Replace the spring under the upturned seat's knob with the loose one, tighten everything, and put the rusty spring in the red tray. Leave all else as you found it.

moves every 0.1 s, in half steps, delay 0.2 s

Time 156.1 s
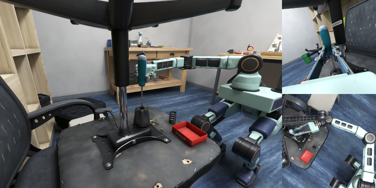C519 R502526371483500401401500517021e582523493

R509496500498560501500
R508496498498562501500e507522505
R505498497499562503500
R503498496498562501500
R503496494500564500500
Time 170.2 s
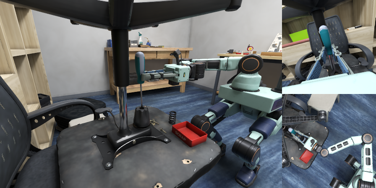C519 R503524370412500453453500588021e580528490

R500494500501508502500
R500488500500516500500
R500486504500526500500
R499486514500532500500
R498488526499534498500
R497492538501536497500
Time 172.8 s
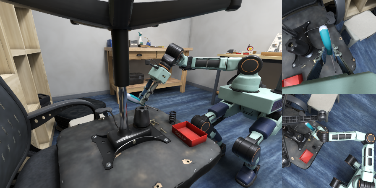C519 R502562404448583482465498594021e581524491

R490536503514492470500
R492534502512492471500
R492532502511494474500
R494528501511496478500
R496524500509498484500
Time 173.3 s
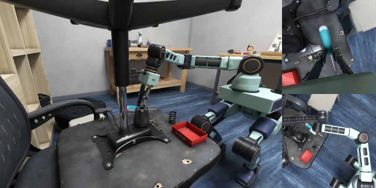C519 R500572405476596489456499590021e573521479

R497516499506500490500
hold
R498502501500500500524
hold
R500500500500500500500
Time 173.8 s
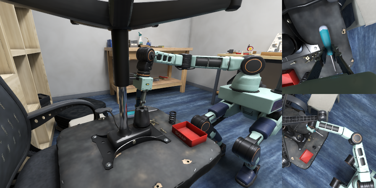C519 R499577405490599495454500589021e570520469

hold
hold
hold
R499480498497500506500
R503458496492500515531
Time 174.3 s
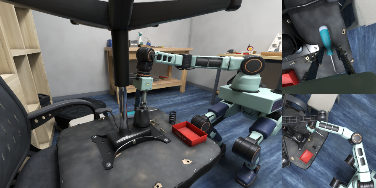C519 R499578405490599495454500589046e570520469

R515442485489504522500
R529442469488510524500
R545450453491516525500e515488533
R559460440491520525500e507490514
R563468435491520525500e502492504
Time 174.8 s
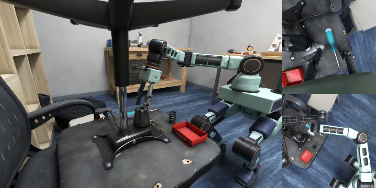C519 R503565400472595488459499591070e573516478

R562468438491520525500e496484488
R555470437492522523500e490480472
R542478439493524522500e484480457
R523484445493526522500e481482442
R503490451495528521500
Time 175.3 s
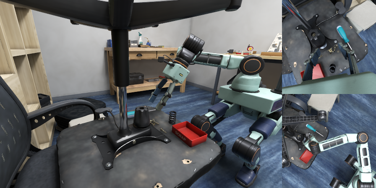C519 R519556383447585490479498598077e573512477

R489498454497528520500
R482500457499528519500
R480502466499524516500
R479502473499520512500
R483502480498514510500
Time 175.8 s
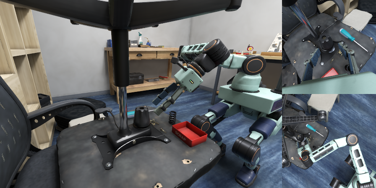C519 R518554370431573504505499600077e568508458

R488502486499510507500
hold
hold
hold
hold
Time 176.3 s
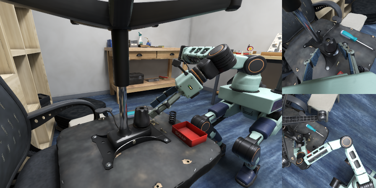C519 R514555366428568511515500599077e566508447

R486516503
R471530504
R461538507
R461536507e497524504
R468532508e497528504
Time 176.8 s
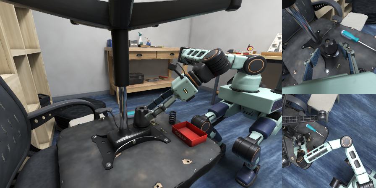C519 R511558367428568511515500599077e566510447

R478524505e498518501
R488512502
hold
hold
hold
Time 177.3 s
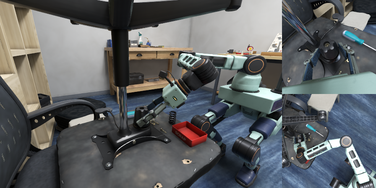C519 R503566369428568511515500599077e566514448

R500500500500500500460
R500500500500500500460
R500500500500500500460
R500500500500500500460
R500500500500500500490
R500500500500500500490
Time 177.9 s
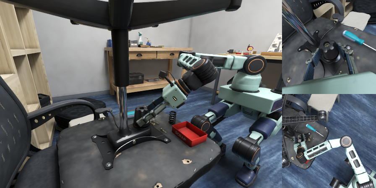C519 R503566369428568511515500599067e566514448

R500500500500486500490
R499500503500460500500
R502500504500438500500
R503502501500430500500e526508618
R503502496502428499500
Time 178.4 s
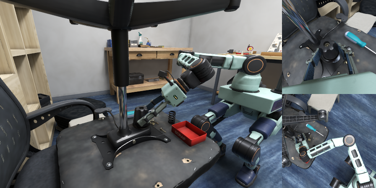C519 R503566370427568499499500600066e567514454

R507504492501428497500
R507504492501428497500e533506575
R507504492502428499500e529504559
R503504494502444499500e519502535
R501502497500472500500
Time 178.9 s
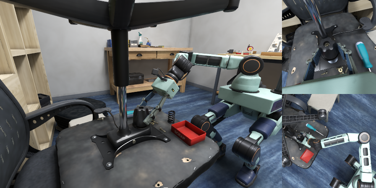C519 R503565371441568457441500581066e575515482

R499502498500490500511
hold
hold
hold
hold
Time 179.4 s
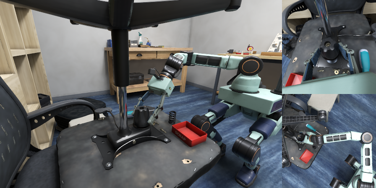C519 R503565370450568447427500569077e578516486

hold
hold
R498502501497516506500
R498504501492534511500e497522499
R502502499489546513500
R501498497490554515500
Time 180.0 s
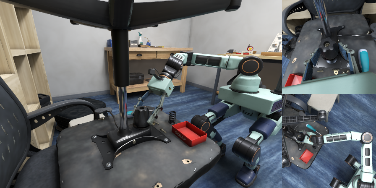C519 R503566370446567448430499572077e578516486

R500498496494558510500e463528427
R500498496497562504500
R498496496502562495500
R498494496502560487500e468492384
R499498498502552483500
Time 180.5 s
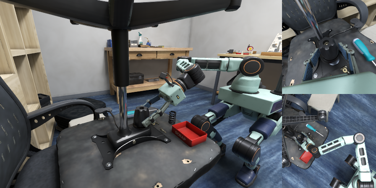C519 R503566370422558478473500596077e571524472

R501500497501542484500
R501500497500524491500
hold
hold
hold
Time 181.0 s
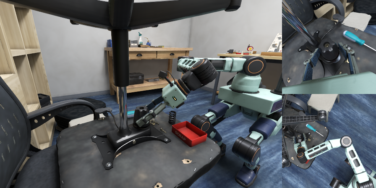C519 R503566369427568511515500599077e566522449

hold
R503498501500500500460
R503498501500500500460
R500500500500500500460
R500502500500500500460
R500502500500500500490
